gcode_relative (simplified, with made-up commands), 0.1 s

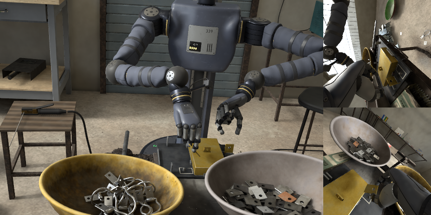R 650 13 714, 9 8 -99, 91 41 11, 13, tips 15 27 124, 16 66 125, 6 45 63, -10 43 56, -22 42 51. L 508 135 709, 75 15 -64, -20 98 0, 22, tips 15 -21 124, 15 -73 126, 6 -43 75, -10 -40 66, -22 -39 60. Base. Camera 1660 26 1296, -90 -10 -42, -14 99 6

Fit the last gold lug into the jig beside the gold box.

T1 G91 G1 X3.4 Y-6.0 Z-1.1 A1.3 B1.8 C-2.9 S0.0
T2 G91 G1 X0.6 Y0.5 Z-0.9 A0.0 B0.0 C0.0 S21.8
